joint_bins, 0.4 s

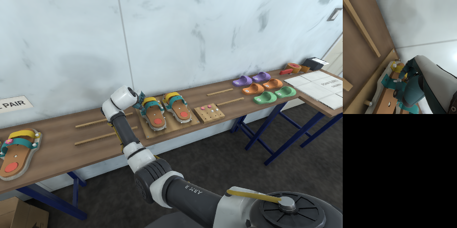R joints 46 -14 66 -44 -72 -4, 663 -211 68, -1 -54 -84, 100 -2 0, 2, tips 17 33 106, 19 56 108, 7 44 67, -10 41 60, -21 40 54. Torso joints 272. Base. Head -30 40. Camera 113 -44 583, 60 -38 -71, -49 -87 5

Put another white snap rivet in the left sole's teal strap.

124 129 124 126 134 133 1 128 128 128 128 128 128 128 128 128 128 128 128 128 128 128 128 128 128 128 128 128
